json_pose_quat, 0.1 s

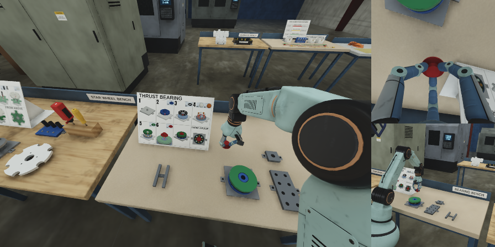R 500 160 93, 0 0 -100, 6 100 0, 24, tips 0 -20 146, 17 10 146, -18 10 146. Base. Camera 52 236 632, 67 22 -70, 31 -95 0
{"arm": {"position": [0.500, 0.160, 0.093], "rotation": [0.000, 0.032, 0.999, 0.001], "gripper": 0.024, "thumb": [0.000, -0.020, 0.146], "index": [0.017, 0.010, 0.146], "middle": [-0.018, 0.010, 0.146]}, "base": [0.000, 0.000, 0.000]}

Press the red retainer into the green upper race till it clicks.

{"arm": {"position": [0.456, 0.129, 0.103], "rotation": [-0.003, 0.032, 0.999, 0.000], "gripper": 0.009, "thumb": [0.000, -0.009, 0.141], "index": [0.003, 0.003, 0.139], "middle": [-0.004, 0.003, 0.139]}}
